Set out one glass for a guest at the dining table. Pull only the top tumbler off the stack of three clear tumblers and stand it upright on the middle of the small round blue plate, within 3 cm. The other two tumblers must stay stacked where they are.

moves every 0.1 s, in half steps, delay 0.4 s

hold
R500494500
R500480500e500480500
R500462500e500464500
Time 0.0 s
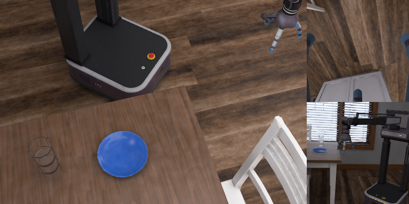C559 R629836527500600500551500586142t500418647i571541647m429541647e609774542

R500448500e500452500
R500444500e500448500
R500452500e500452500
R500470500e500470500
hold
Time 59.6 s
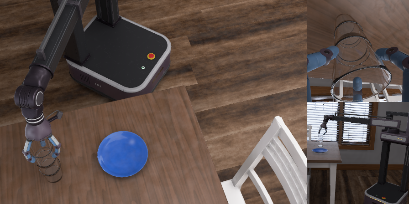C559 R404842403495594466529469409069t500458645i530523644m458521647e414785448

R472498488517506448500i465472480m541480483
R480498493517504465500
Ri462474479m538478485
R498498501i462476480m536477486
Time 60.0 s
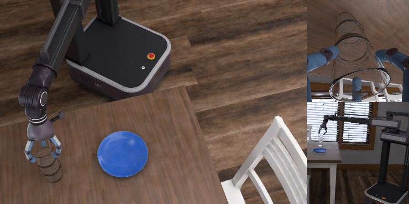C559 R402843403506594466524466409069t500458645i531523645m459522647e403785447

hold
Ri460476478
R503500500500498500500
R512502503492498516500
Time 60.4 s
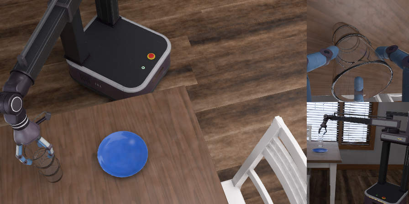C559 R400842402523593473516469406069t500458645i534521646m463524646e393785443

R523500508483496535500
R530502508488494551500t501533488i460475478m536476486
R528502504496494552500
R509502499499498518500m539477484
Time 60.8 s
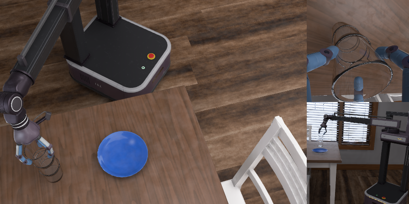C559 R400842402520594471517468407069t500458645i534522646m462523647e395785444

R486500495499502476500
R467500492508506450500i465473480m542480484
R470500490517506448500
R491500494505502484500i465473480
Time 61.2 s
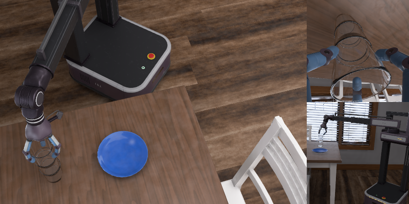C559 R405843403496594467529469409069t500458645i529524644m458521648e413785448

R511500502490498520500
R529502509488494548500i464475481m538478485
R528502504496494552500i462474479
R509500499500498520500
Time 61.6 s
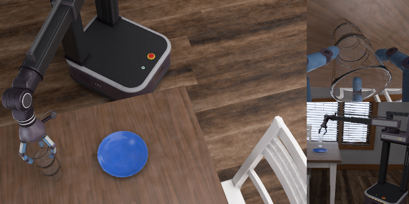C559 R401842402520594471518468407069t500458645i532523645m460522647e396785444

R486498495499502478500
R467500492508506450500i465472479m541479484
R470498490518506450500
R491500494507502482500i465473480
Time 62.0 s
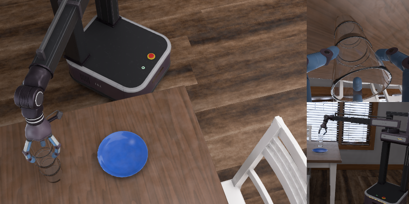C559 R404843403497594467529469409069t500458645i530524645m458521647e412785448

R512500503488498521500
R530502510487494549500i465475481
R528502504495494554500i463474479
R509500499499498518500
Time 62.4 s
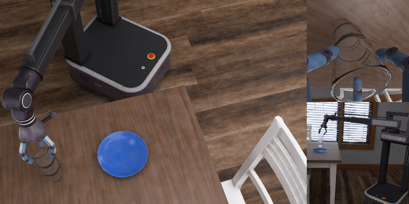C559 R401842402520594472518468407069t500458645i532522645m460522647e396785443

R486498495499502476500
R467500492509506451500
R470498490518506450500i466473481m541479484
R491500494505502484500
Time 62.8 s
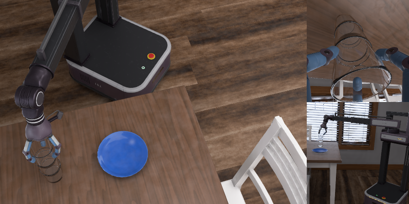C559 R405843403497594466529468410069t500458645i530523645m459522647e412785448

R512500503488498521500
R530502510487494549500
R529502506495494554500i462474478m538478485
R509502499499498518500
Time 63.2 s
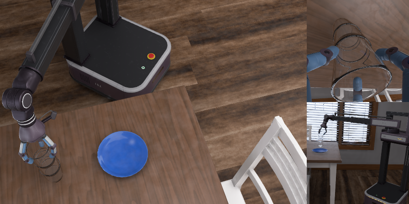C559 R401842402520594471517468407069t500458645i532522646m460523647e396785444

R486500495499502476500
R467500492509506451500i465473480m541479484
R470498490518506450500i466474481
R489500495505502484500
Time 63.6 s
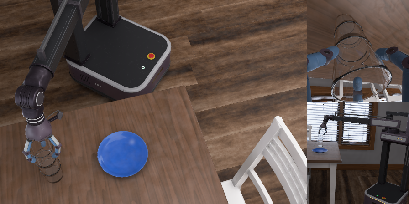C559 R405843403496594466529469409069t500458645i531523645m459522647e412785448

R512500503490498520500
R530502510487494549500
R529502506495494554500i462473478m538478485
R510500500499498518500
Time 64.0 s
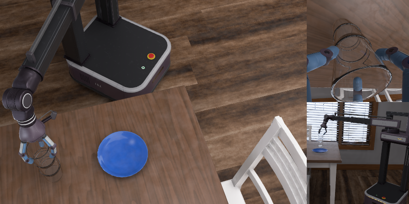C559 R401842402520594471517468407069t500458645i532522645m460523647e396785444

R486498495499502476500
R467500492508506450500i465473480m541479484
R470498490518504450500i466474481
R492500496505500484500
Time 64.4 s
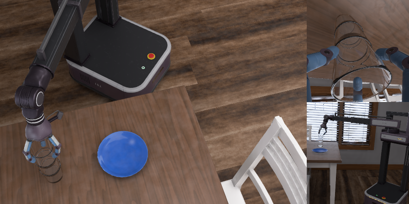C559 R405843403496594466528469409069t500458645i531523645m459522647e413785448

R512500503489498523500
R530502510487494549500i463474480m538477485
R529502506495494554500i462474478
R509500499499498518500
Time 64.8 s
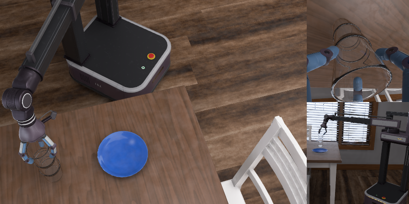C559 R400843402520594471518468407069t500458645i533522645m461523647e396785444

R486498495499502476500
R467500492508506450500i465473480m541479484
R471498491518506450500i466474481
R492500496505502484500
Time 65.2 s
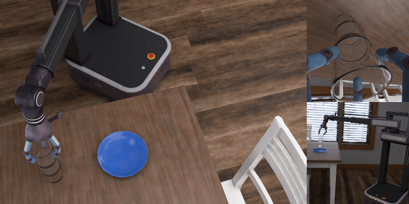C559 R405843403496594466529469409069t500458645i531523645m459522647e413785448

R512500503490498520500
R530502510487494549500
R528502504495494554500i462474479
R510500500499498518500
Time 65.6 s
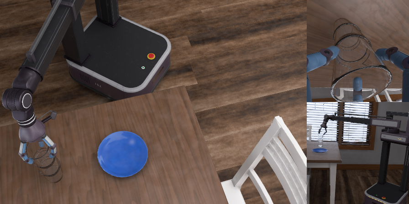C559 R400843402519594471518468407069t500458645i533522645m461523647e396785444

R486498495499502476500
R468498494508506450500
R469498491518506450500i464474480
R491500494507502482500
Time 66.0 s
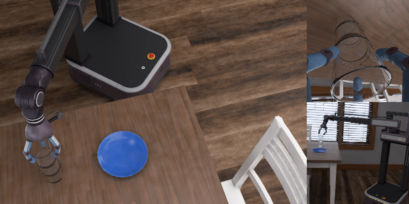C559 R405843403496594466529469409069t500458645i531523645m459522647e412785448

R512500503490498520500
R530502510487494549500i463475480m536476485
R529502506495494554500i461474478m537476485
R507500500499498518500
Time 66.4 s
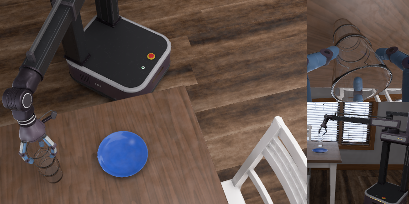C559 R400842402519594471517468407069t500458645i533522646m461524647e396785444

R485498496499502476500
R468498494508506450500
R471498491518506450500i464474479m539478484
R492500496507502482500
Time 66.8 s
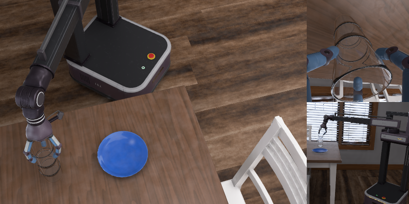C559 R405843403496594467529469409069t500458645i532522645m460522647e413785448

R515500504490496520500i465475481
R533502511487494549500
R530500508495494554500i462475478
R510500500499498518500
